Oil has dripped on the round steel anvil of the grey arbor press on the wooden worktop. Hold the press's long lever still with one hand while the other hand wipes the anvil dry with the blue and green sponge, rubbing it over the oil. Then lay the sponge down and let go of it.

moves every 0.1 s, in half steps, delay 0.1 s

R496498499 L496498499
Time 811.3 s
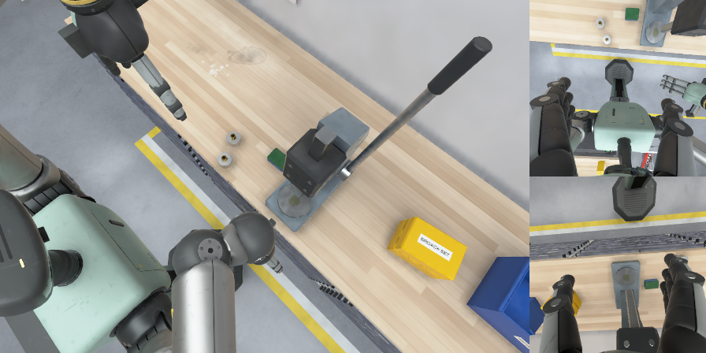C571 R493656256499600500429499570126t500425645i523574647m500574647r477574647e485582179 L451586319501600500571499430126t500576645i523426647m500426647r477426647e373569309

Li500498499r500498499
Li500490495r500490495
L496500499i500486493r500486493
Li500480489r500480489
Li500484491r500484491
Li500487491r500487491
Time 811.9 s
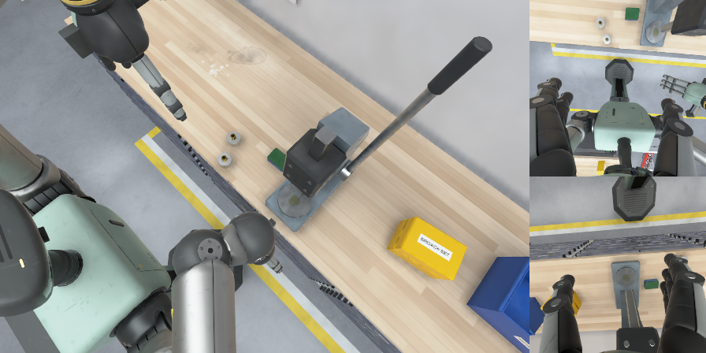C571 R493656256499600500429499570126t500425645i523574647m500574647r477574647e485582179 L451586319500600500571499430126t500576645i523413640m500426647r477413640e373569309

Li500491492r500491492
hold
hold
R502490501502500497500t500503500i500496500m500496500r500496500 L499508502494496498500t500496500m500504500
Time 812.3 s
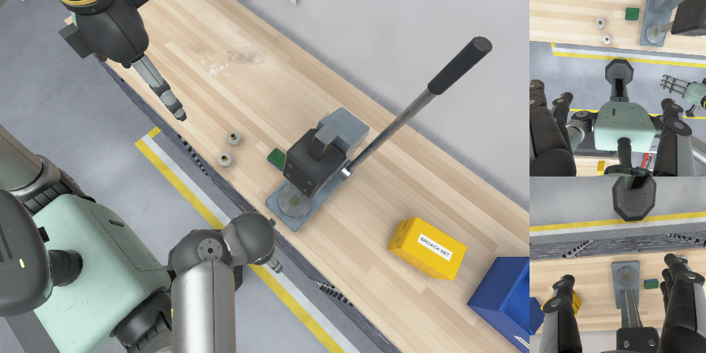C571 R493656256499600500429499570126t500425645i523574647m500574647r477574647e485582179 L451586319500600500571499430126t500576645i523400631m500426647r477400631e373569309

R508476506508500493500t500507500i500493500m500493500r500493500 L504524508484490498500t500493500m500508500
R512462511513500489500t500510500i500490500m500490500r500490500 L513544517474482498500t500490500m500510500
R517454515516500485500t500511500i500490500m500490500r500490500 L521560523467474498500t500496501i500500501m500506502r500500501
R523446516519500481500t500509499i500490499m500490499r500490499 L527574527462468497500t500487503i500502502m500520504r500502502
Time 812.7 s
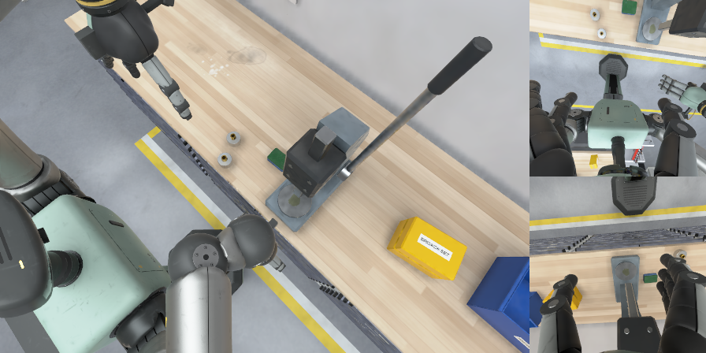C571 R495651257504600505429499570118t500431646i523567647m500567647r477567647e483581177 L453591320502599488576491436118t500569645i523398629m500434647r477398629e372570314

R526436519521500478500t500507499i500489499m500489499r500489499 L532586531460464498500t500501499i500500501m500501499r500500501
R529430518522500476500t500506500i500489500m500489500r500489500 L534594535461462499500t500499499m500499498
R530426520525498476500t500506500i500489500m500489500r500489500 L537604537466460500500t500501499m500497498
R530428520525498476500t500507500i500494500m500494500r500494500 L537608537470460500500t500488501i500504504m500517501r500504504
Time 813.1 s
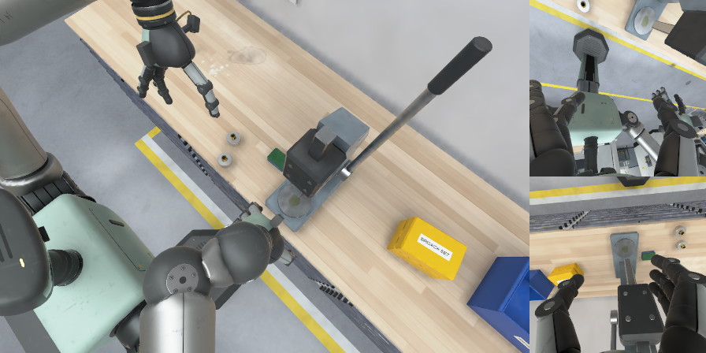C571 R502638262519596521429499570096t500440645i523554646m500554646r477554646e478581172 L461610327509592461590476464106t500565646i523398629m500441648r477398629e370576329

R533426519526500474500t500508500i500495500m500495500r500495500 L537612534474460501500t500499499i500500499m500498499r500500499
R533426519526500474500t500509500i500495500m500495500r500495500 L534610532480464503500t500501499i500499499m500494499r500499499
R533426519526500474500t500510500 L531614532482464504500i500498498r500498498e509536549
R533428519525500476500t500502500i500497500m500497500r500497500 L528614530485466504500e508546557
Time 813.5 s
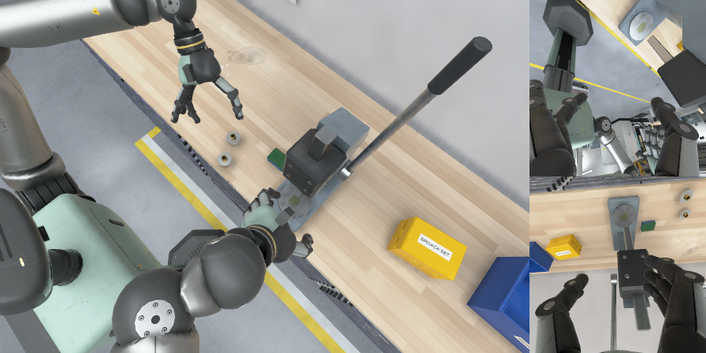C571 R510622267535585538428499569081t500447645i523546647m500546647r477546647e475582167 L470634334521583448596474496101t500561646i523399630m500443648r477399630e371583340

R532428521525500476500t500510500i500492500m500492500r500492500 L524614528489468505500e508556560
R532428521526500474500t500500499i500499500m500499500r500499500 L526618526491468506500e513566564
R534426522526500474500t500503499 L524618525492468507500e515574565
R534428522526500474500i500503500m500503500r500503500 L524614522494468505500e514584562
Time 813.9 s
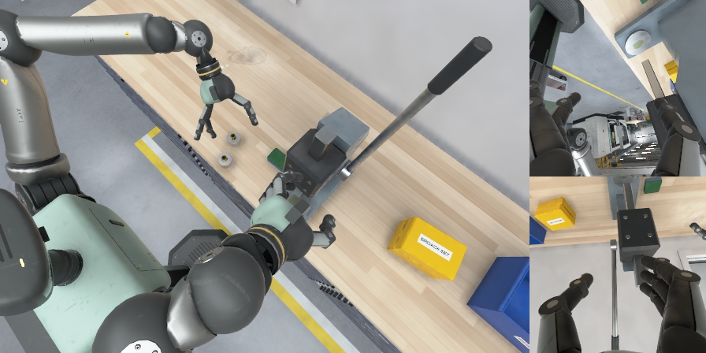C571 R519606272550569553428499569068t500455645i523540647m500540647r477540647e475584164 L477660341531578445595479523109t500564645i523398629m500437647r477398629e373595354

R533430519526500474500t500501500 L524614522494468505500e513586557
R533428519526498474500 L525616523492466504500e515578543
R533428519526500474500 L525614523493464502500
R531432518525500476500 L525614523493462502500
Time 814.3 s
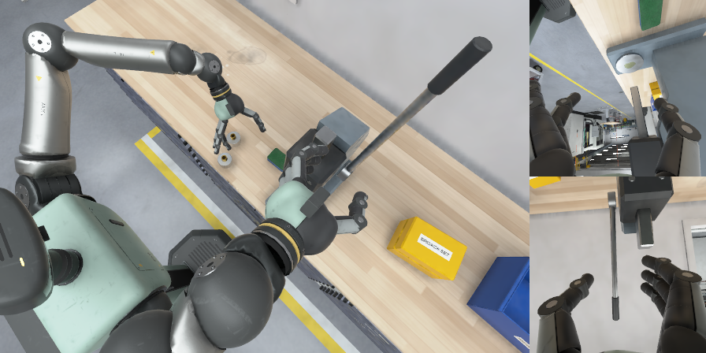C571 R527590278560547565427499568070t500455645i523543647m500543647r477543647e476585163 L483687347540576449587486547110t500564645i523398629m500437647r477398629e376613366

R530432520525500476500e524508505 L527614527490460503500e514590532
R529438518522500476500 L524612532490460503500
R527444517520500480500 L520608537492458501500
R521452515517500483500 L517594535492460501500
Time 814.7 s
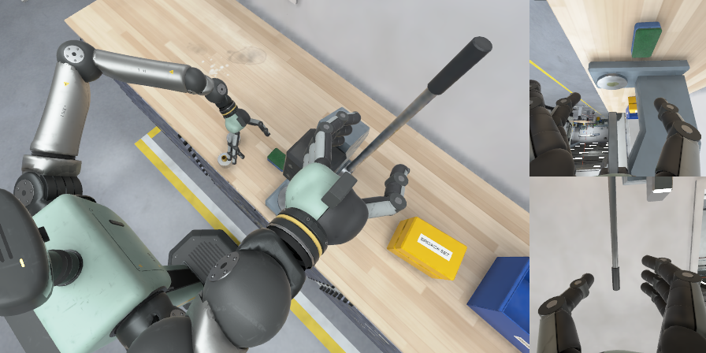C571 R535575282567524571427500569070t500455645i523543647m500543647r477543647e480587164 L489713353551575458570492571110t500564645i523398629m500437647r477398629e379631372

R516458512516500485500 L509582531492464501500
R514464508514500488500 L504562528493470500500
R511468505511500488500 L500552524494476501500
R508478503508500493500 L498532516497484500500
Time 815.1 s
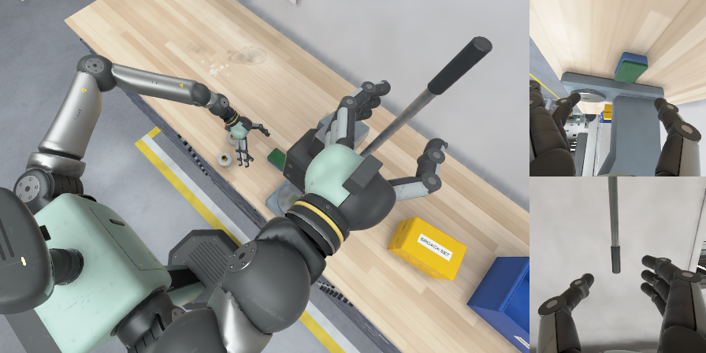C571 R540565286568508572427500569070t500455645i523543647m500543647r477543647e482587165 L492731361560573468549498587110t500564645i523398629m500437647r477398629e379644375

L498512506
R498498499501500498500 L498500499
L498498496500500500500
Ri500499500m500499500r500499500 Lt500499500
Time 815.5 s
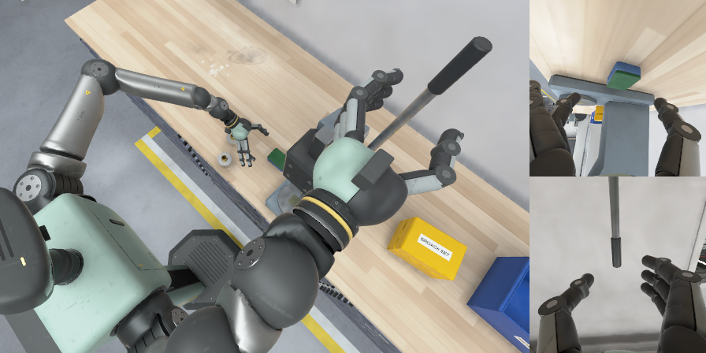C571 R542563287569504573427500569070t500455645i523543647m500543647r477543647e483588165 L492736363562573471542500591110t500564645i523398629m500437647r477398629e379647375

R504500508t500504500i500496500m500496500r500496500 L510508497t500495500m500503500
R521500525t500508500i500493500m500493500r500493500 L530524497500498500500t500495500m500504500
R536502539t500511500i500495500m500495500r500495500 L545538496500496500500m500504500e554526487
R544504545t500505500i500495500m500495500r500495500e527492544 L552546496500496500500m500505500e560532482
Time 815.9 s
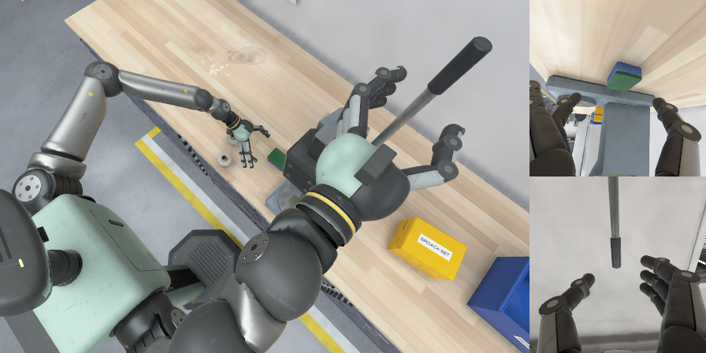C571 R543562289569503573427500569065t500457645i523540647m500540647r477540647e484587168 L495738363562573472542500591104t500561645i523398629m500439647r477398629e383650374

R544504542t500505500i500495500m500495500r500495500e537502544 L548546495500496500500t500498500e556536481
R537500534t500503500i500495500m500495500r500495500e533504539 L540542492t500498500
R527498527t500507499i500497500m500497500r500497500 L530536490501498498500t500499500m500504500
R520498524t500501500 L521530488t500493501i500504503m500514501r500504503
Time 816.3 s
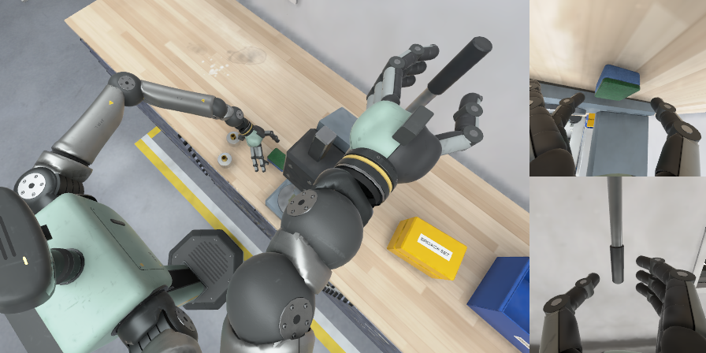C571 R554564298569504573427500569052t500464645i523534647m500534647r477534647e490586176 L506749362562573473540501592098t500559645i523398629m500444647r477398629e395657370

R515498521t500504500i500498500m500498500r500498500e525504530 L514526491t500499500i500499500m500501500r500499500
R511498518t500499500i500499500m500499500r500499500e528510526 L511520495m500497500
R510500510 L508514499
R502500504 L502506497
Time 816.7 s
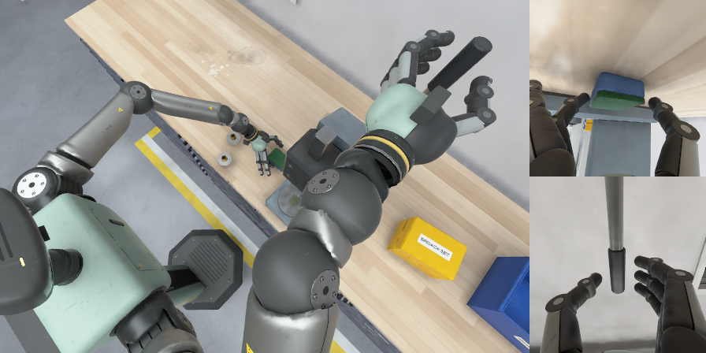C571 R559563303569503573427500569047t500468645i523532647m500532647r477532647e494587182 L511755360563573473539500592090t500556646i523398629m500448647r477398629e400662367

R496498499
hold
hold
R496498499
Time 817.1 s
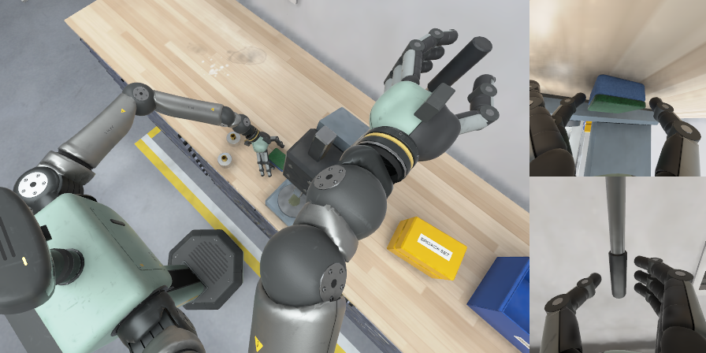C571 R560564304569503572427500569048t500466645i523532647m500532647r477532647e495587182 L511756360563573473539500592095t500557645i523397629m500445647r477397629e400663367

hold
R496498499 L497498500
L496498499
hold
